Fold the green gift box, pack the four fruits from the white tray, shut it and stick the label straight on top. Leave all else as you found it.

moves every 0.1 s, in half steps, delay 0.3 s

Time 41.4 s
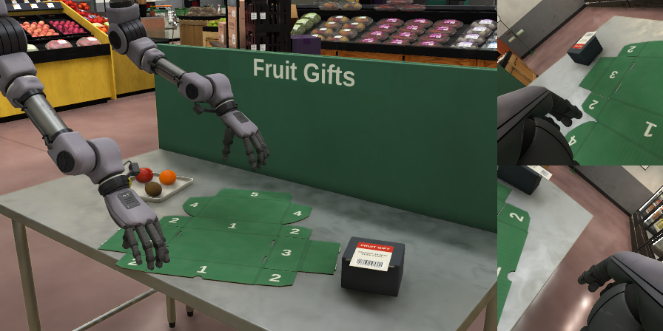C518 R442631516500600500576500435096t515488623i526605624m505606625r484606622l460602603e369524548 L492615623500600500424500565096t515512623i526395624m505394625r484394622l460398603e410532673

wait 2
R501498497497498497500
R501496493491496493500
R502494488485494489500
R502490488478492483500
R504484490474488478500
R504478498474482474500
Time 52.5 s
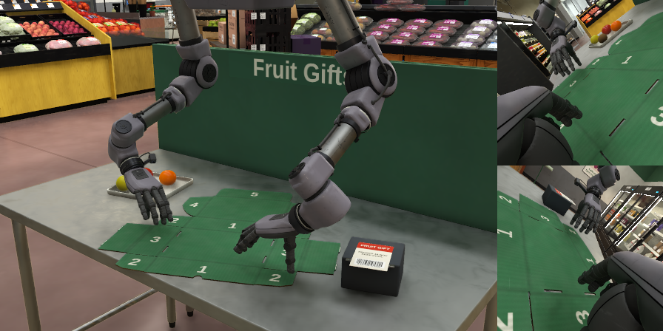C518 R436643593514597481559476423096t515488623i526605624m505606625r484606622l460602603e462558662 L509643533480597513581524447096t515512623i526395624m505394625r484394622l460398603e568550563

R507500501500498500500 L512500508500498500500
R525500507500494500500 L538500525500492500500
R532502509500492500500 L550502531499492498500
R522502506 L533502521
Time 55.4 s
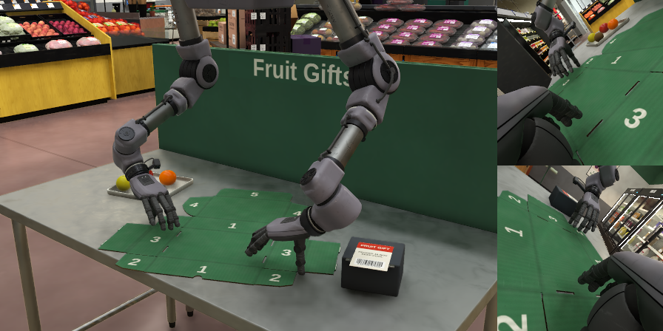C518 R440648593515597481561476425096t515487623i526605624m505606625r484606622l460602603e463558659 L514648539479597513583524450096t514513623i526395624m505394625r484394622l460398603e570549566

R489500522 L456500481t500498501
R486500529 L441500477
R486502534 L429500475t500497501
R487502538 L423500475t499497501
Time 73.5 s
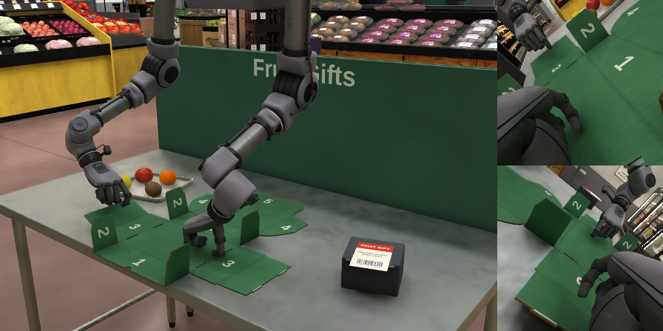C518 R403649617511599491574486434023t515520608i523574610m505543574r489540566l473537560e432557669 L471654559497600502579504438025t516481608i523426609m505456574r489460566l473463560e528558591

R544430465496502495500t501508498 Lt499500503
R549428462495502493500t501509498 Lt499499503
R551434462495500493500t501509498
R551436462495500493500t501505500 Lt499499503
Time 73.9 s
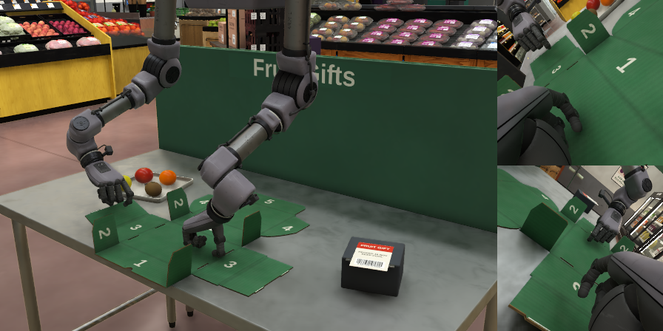C518 R408640612512599489573483434028t515516609i523574610m505543574r489540566l473537560e437556672 L471654559497600502579504438027t515484608i523426609m505456574r489460566l473463560e528558591

R552442457496500495500t500497501
R555452454496500495500t499495501 Lt500501503
R561462449495500493500
R563474448495500493500
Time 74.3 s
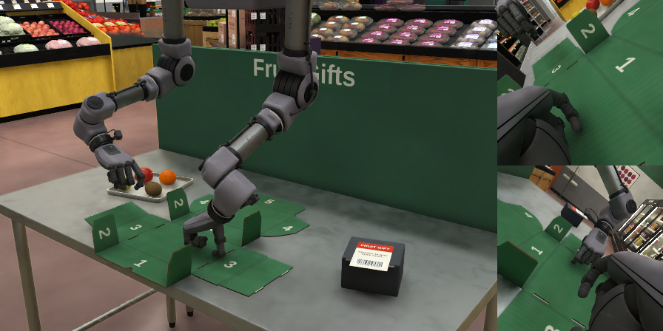C518 R419627603516598486572479434021t516523608i523574610m505543574r489540566l473537560e447556673 L471654558497600502579504438025t515481608i523426609m505456574r489460566l473463560e528558591

R563486448496500495500t500499500
R558496452497500497500
R535498470
R510494494
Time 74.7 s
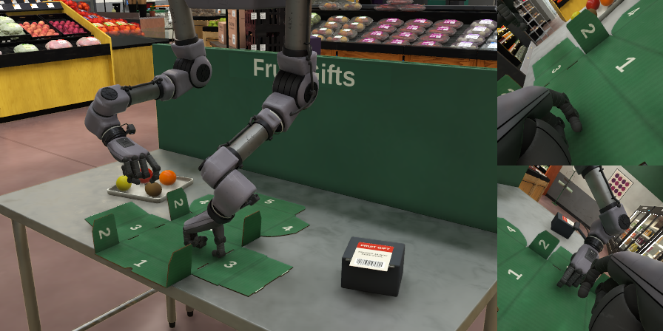C518 R433621591520596482571473435025t515519608i523574610m505543574r489540566l473537560e461557663 L471654558497600502579504438025t515481608i523426609m505456574r489460566l473463560e528558591

R485472515 L499508507
R471450525 L500506506
R473464524503500501500 L502492506504500505500
R483492516503500503500 L506474500507500506500
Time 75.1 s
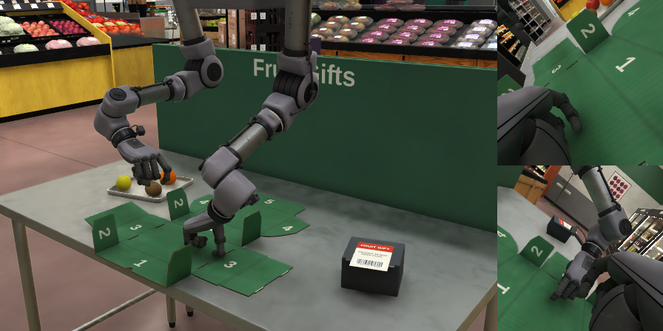C518 R436618588520596481571473435025t515518608i523574610m505543574r489540566l473537560e466557660 L471654558497600502579504438025t515481609i523426609m505456574r489460566l473463560e528558591

R500536500504500505500 L533466476505500507500t501500500
R511572489507500506500 L559466450505500507500t501499498
R518586486508498508500 L582482432t500499497
R513584490508500510500 L591498421
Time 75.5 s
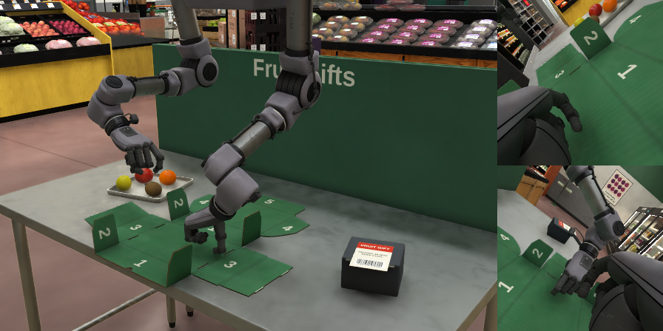C518 R432617592518597484572476435025t515518608i523574610m505543574r489540566l473537560e463557663 L473649557493600505578508438026t515482611i523426609m505456574r489460566l473463560e533558590

R510580492508500510500 L595506420t500500499
R510578492506500510500 L594508423
R510570492506500508500 L584506426
R508562494506500508500 L576506437
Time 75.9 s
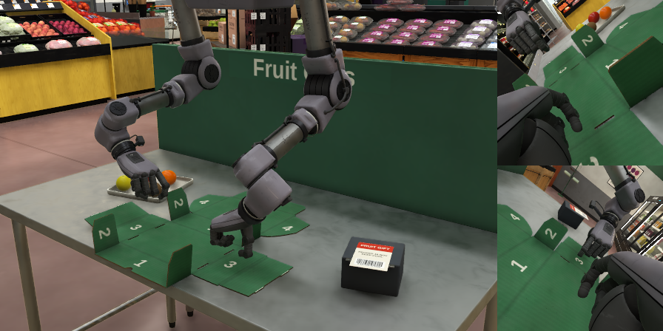C518 R435635590513599490573484434025t515518608i523574610m505543574r489540566l473537560e465558654 L493647541492599507578510438025t515481608i523426609m505456574r489460566l473463560e550557575

R505536496504500505500 L543504463
R500512500 L515502489
R496502502
hold
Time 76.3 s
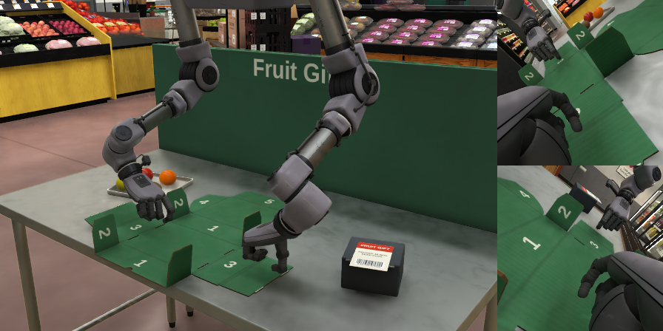C518 R437648588508599493574490433025t515518608i523574610m505543574r489540566l473537560e463559648 L508648528492599506578511439025t515481608i523426609m505456574r489460566l473463560e560554562

R502502499 L500502500
R505514496502500504500 L502518499
R509530490504500505500 L503534497
R509530490504500505500 L501530497
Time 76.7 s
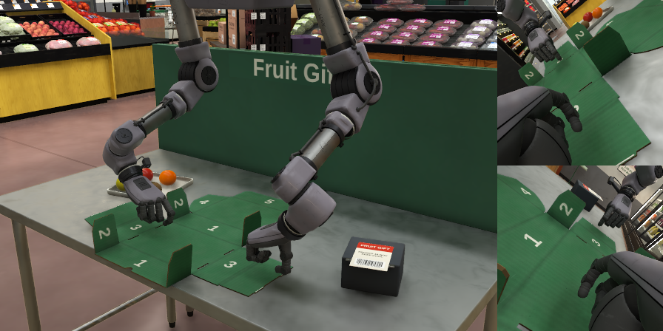C518 R437648588508599494574490433025t515518608i523574610m505543574r489540566l473537560e463559648 L508649528492599507578511438025t515481608i523426609m505456574r489460566l473463560e560554562

R504522494 L497516499
R502514499 L494508507
R502508499 L491502510
L491494510
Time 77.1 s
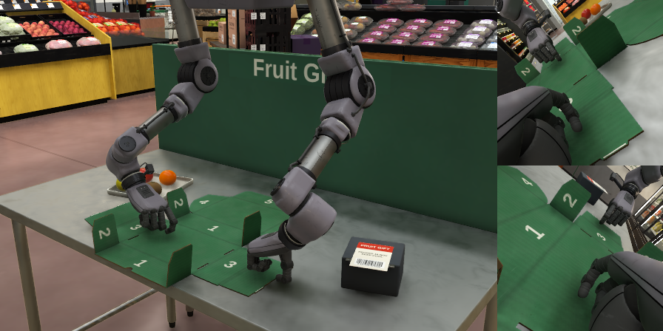C518 R438654586505600496574494433025t515518608i523574610m505543574r489540566l473537560e463559644 L508654528492599507578511439025t516481608i523426609m505456574r489460566l473463560e555555560

L494486507
Rt499500502 L494476507
L492468508
L486456512t500497499
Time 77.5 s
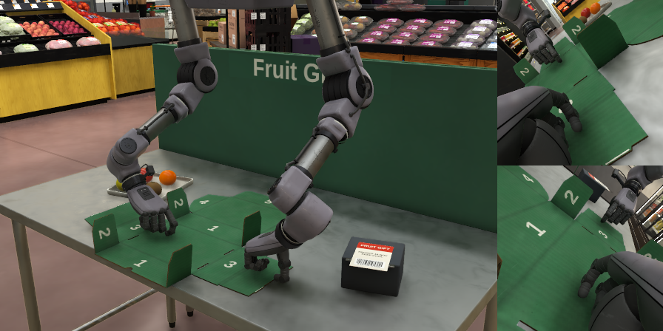C518 R438654586504600496574495433025t516519607i523574610m505543574r489540566l473537560e463559644 L507653529492599506578510438027t515484609i523426609m505456574r489460566l473463560e556555562

Rt499500502 L478448520t500496499
L468448528t500495498
Rt499501503 L462454533t500493498
L466470529
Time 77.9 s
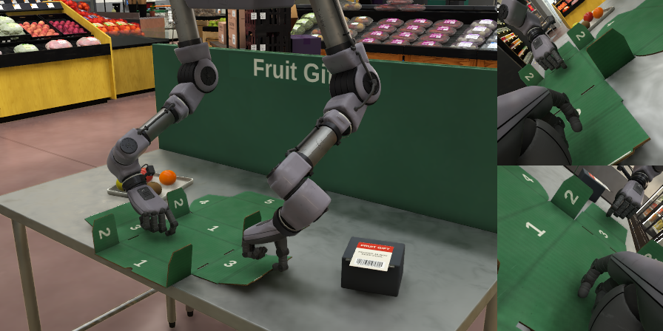C518 R438654586504600497574495433026t516518608i523574610m505543574r489540566l473537560e463559644 L505644530492600506578510438029t515485610i523426609m505456574r489460566l473463560e561553566

L478486520t500493499
L507510495t501493499
L532530474t501493500
L540552466504498505500
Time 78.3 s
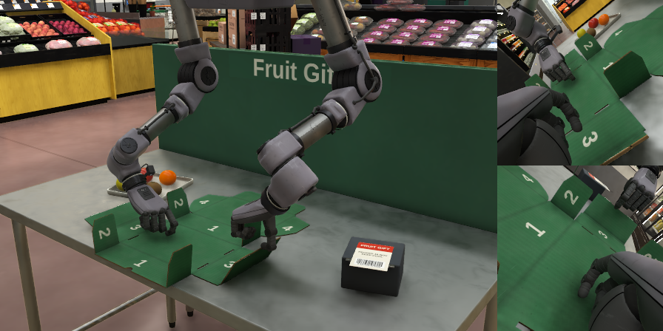C518 R438654586504600497574495433025t516518608i523574610m505543574r489540566l473537560e463559644 L499637535492600506578510438027t515483608i523426609m505456574r489460566l473463560e561553572

L536566472505498507500
R503508501t498500503 L511548491505500507500t500502500
L482516514t499504501
L468476526502500504500t499505501
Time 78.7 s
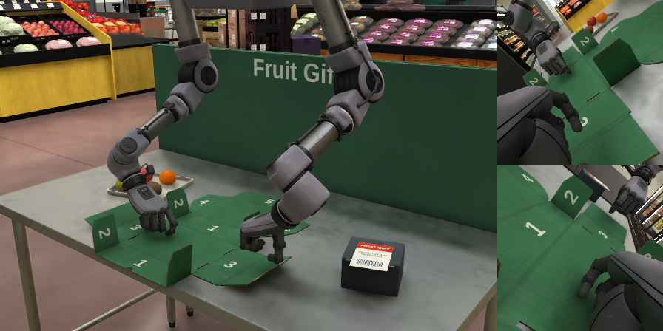C518 R438654586504600497574495433025t516519608i523574610m505543574r489540566l473537560e463559644 L506647529490599508578513439020t516477608i523426609m505456574r489460566l473463560e560554563

L470440527
L470422527503500503500t500501500
L463424530504500505500
L456428535504500505500
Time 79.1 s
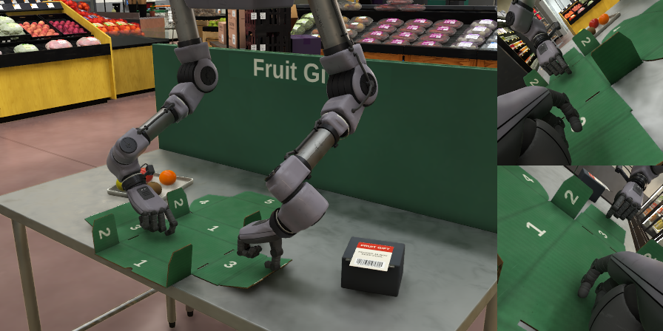C518 R438654586504600497574495433024t516520608i523574610m505543574r489540566l473537560e463559644 L501643534487599510578517439025t515482609i523426609m505456574r489460566l473463560e560554567

L452438541504500505500
Rt498498503 L445448546504500505500
L441458550504500505500
Rt498498502 L437470552504500505500
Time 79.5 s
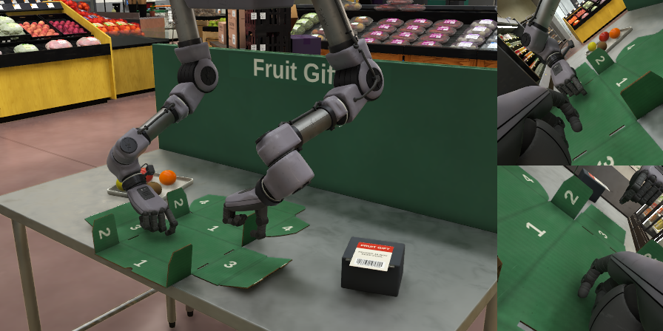C518 R438654586504600497574495433024t515519608i523574610m505543574r489540566l473537560e463559644 L492628542484598512577521440025t515482608i523426609m505456574r489460566l473463560e562553575

L435482553504500505500
L442494548504500505500
L455500538503500503500
Rt499498503 L481492517
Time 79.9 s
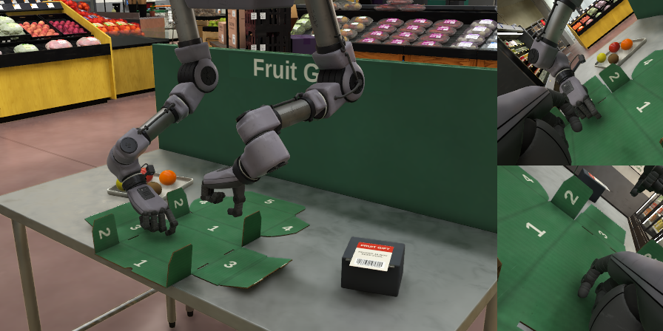C518 R438654586504600497574495433025t515519608i523574610m505543574r489540566l473537560e463559644 L478621553480597515576525440025t515482608i523426609m505456574r489460566l473463560e551555588

L505478496
R502504499 L526458479
R503498501 L534446471499500498500
R498470505495498493500 L526460479
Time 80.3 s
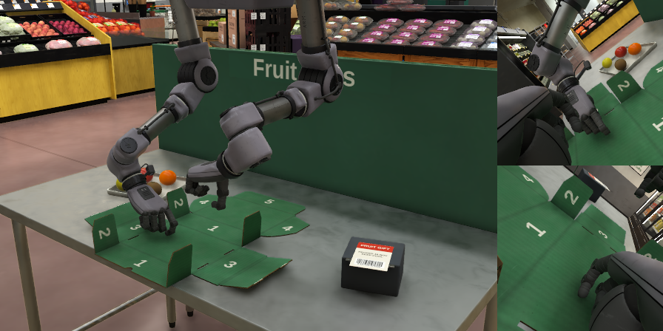C518 R438654586504600497574495433025t515519608i523574610m505543574r489540566l473537560e463559644 L473619558479596516576527441025t515482608i523426609m505456574r489460566l473463560e545555594

R490434508491498489500t499498501 L511486491499500498500
R486406512488500487500t500500499 L499508503
R487396512488500486500t501501498 L493518505499500498500
R487398512488500486500 L493518505
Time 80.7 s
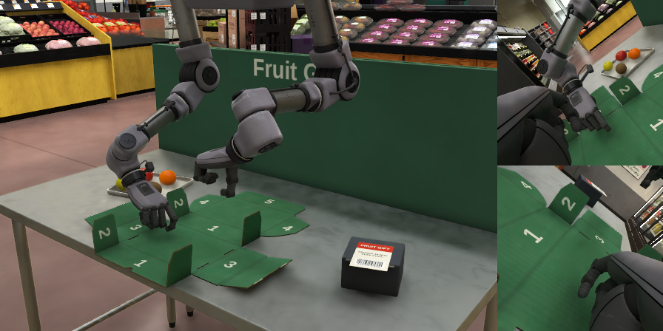C518 R437646587508599493574490434026t514517611i523574610m505543574r489540566l473537560e465559648 L478611553480597516576525441025t515482608i523426609m505456574r489460566l473463560e553554590

R487408510490500487500 L492516506
R494442507494500490500 L497512503
Rt500500499
hold
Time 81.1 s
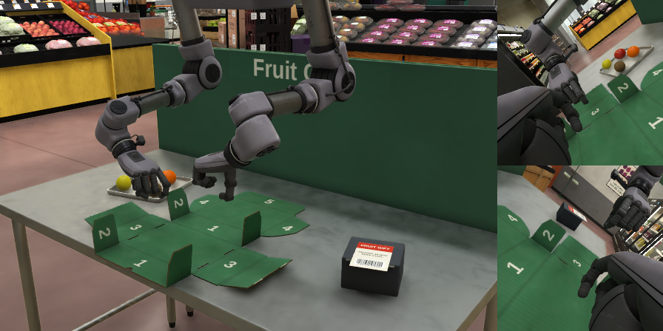C518 R435625589516598485572478435025t515518609i523574610m505543574r489540566l473537560e465558658 L476614555481597515577525441025t515482608i523426609m505456574r489460566l473463560e550555591

hold
R501514497501500502500 L526520479497500499500
R503530497502500504500 L553540456497500497500
R508540494504500505500 L574552439496500495500
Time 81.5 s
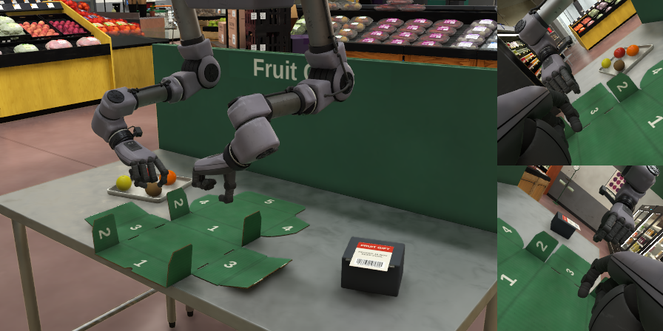C518 R435622589519597484572475435025t515518608i523574610m505543574r489540566l473537560e464558659 L476615555481597515577524441025t515482608i523426609m505456574r489460566l473463560e550555591

R507544495504500505500 L580560432496500495500
R507548495505500507500 L585566428496500495500
R507552495505500507500 L583568429495500493500
R508560494508500508500 L571578441492500492500
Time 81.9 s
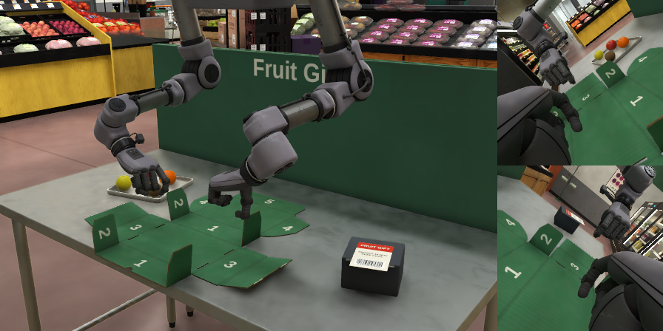C518 R436630589516598486573479435025t515518608i523574610m505543574r489540566l473537560e465558656 L490626543484598513577521440025t515482608i523426609m505456574r489460566l473463560e562553576

R507566495508500510500 L553586456492500492500
R506564493509500511500 L538580471497500499500
R506556493508500510500 L519562483505500507500
R507544495508500508500 L508544494508500510500
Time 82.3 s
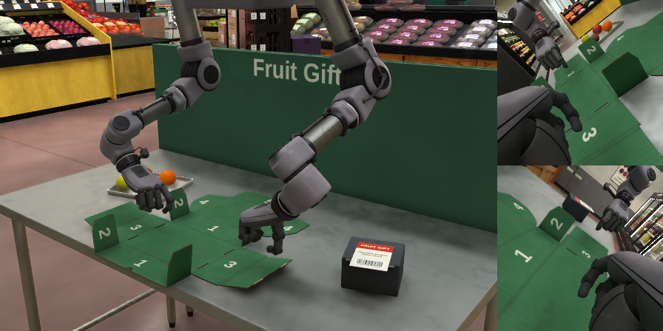C518 R437644587511599491574486434025t515518608i523574610m505543574r489540566l473537560e464558650 L506643530489599509578514439025t515482608i523426609m505456574r489460566l473463560e563552563

R504530498 L496524502509500511500
R502518499502500504500 L490510508
R500510500 L487502512
L485498515500500500500
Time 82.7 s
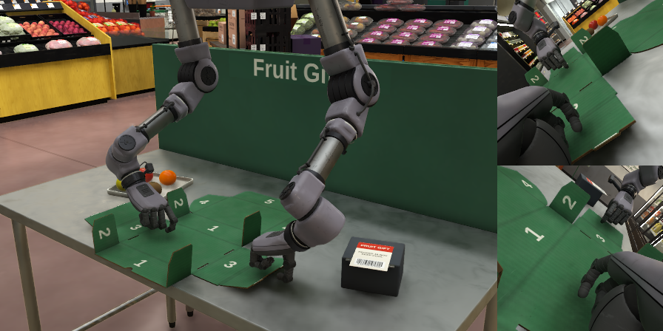C518 R438653586505600496574493433025t515518608i523574610m505543574r489540566l473537560e463559644 L508653528482597514577523440025t515482608i523426609m505456574r489460566l473463560e556554556

Rt499500502 L483494516
L485484515
L487472512
R503506501 L485448511
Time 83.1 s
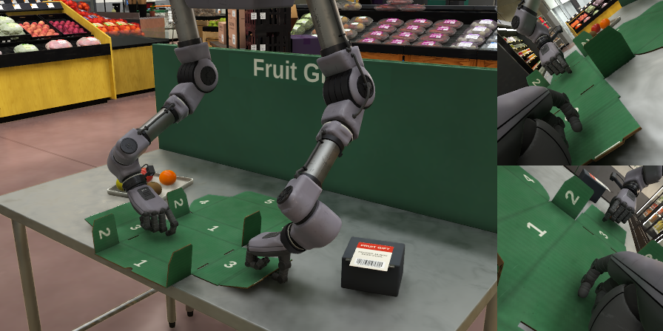C518 R438654586504600497574495433025t516519607i523574610m505543574r489540566l473537560e463559644 L505652531481597515577524440025t515482608i523426609m505456574r489460566l473463560e555555558

Rt499499503 L479430517501500502500
L473422524
L465424530503500501500
L456432535
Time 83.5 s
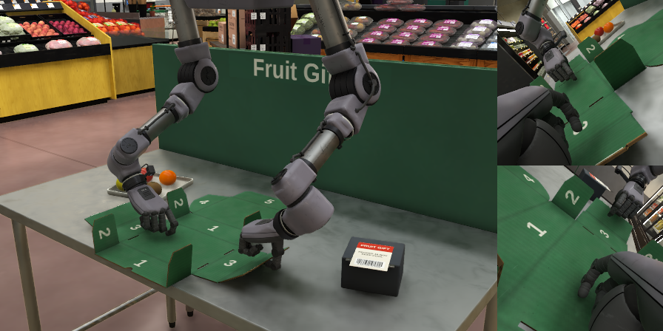C518 R438654587503600497574495433025t516519607i523574610m505543574r489540566l473537560e464559644 L501642534481597514577524440026t515482609i523426609m505456574r489460566l473463560e562553564

L450440542502500504500
Rt498499503 L444448547
L441460550503500501500
L435472553t500498499
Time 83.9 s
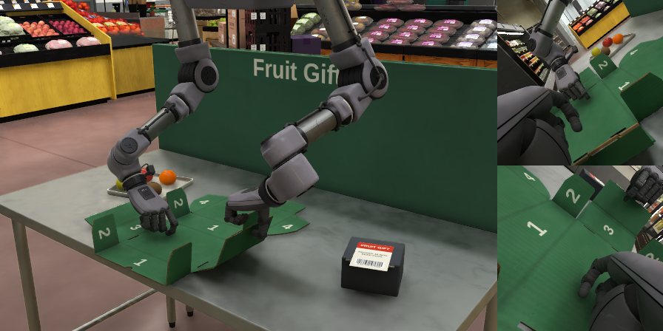C518 R438654587503600497574495433025t516519608i523574610m505543574r489540566l473538560e464559644 L492627542480597515576525440026t515482609i523426609m505456574r489460566l473463560e565552573

L437482552
Rt498498503 L447490544501500502500
L463496530t501498500
L487494510
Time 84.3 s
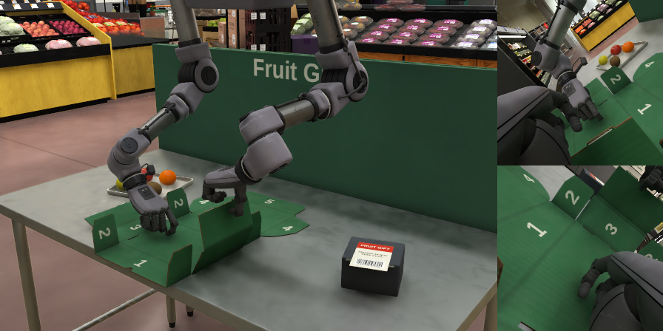C518 R438654587503600497574495433024t516519608i523574610m505543574r489540566l473537560e464559644 L479620553479596516576526441026t515482608i523426609m505456574r489460566l473463560e553555587

L507484495
R502506499t498497503 L529466477
R502502499 L537456470
R499486503496500495500 L522476480499500498500
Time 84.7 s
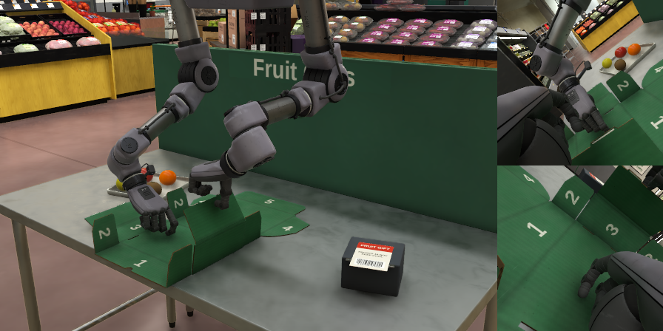C518 R438654587503600497574495433024t516519608i523574610m505543574r489540566l473537560e464559644 L475618556479596516576527441025t516481608i523426609m505456574r489460566l473463560e548555592

R490468508494500492500t499497502 L499510503498500496500t500501500
R463460530492500492500t500500499 L477548518496500495500t499501500
R440464548492500492500t501501498 L474574521494500492500
R418478568495498493500t501502498 L478584520494500490500
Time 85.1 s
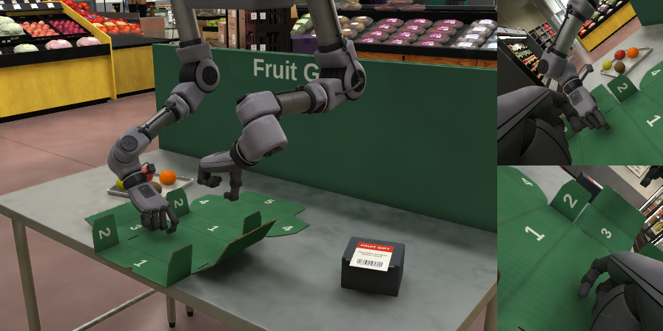C518 R438650587506600495574492433027t514517611i523574610m505543574r489540566l473537560e464559646 L479614553480597516576525441024t516480608i523426609m505456574r489460566l473463560e554554588

R405490580496498495500 L486584512492500490500
R402496582496500495500 L490582506490500491500
R403498581496500495500 L492582508492500490500
R411498573496500495500 L490572508492500492500
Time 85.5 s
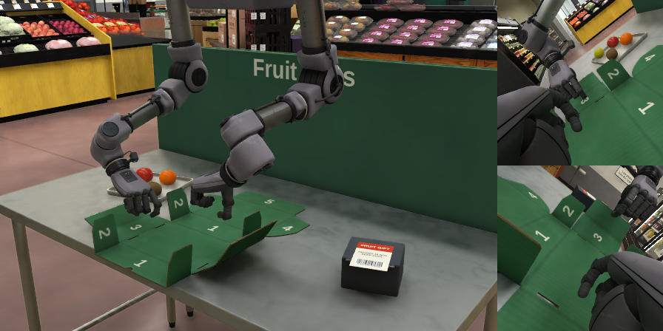C518 R422645600510599491574486434025t515518609i523574610m505543574r489540566l473538560e450559661 L475631556486598511578518440025t515481608i523426609m505456574r489460566l473463560e541556593

R426498561 L492560506493500494500
R459500536 L497534503496500495500
R489500509 L500510500
hold
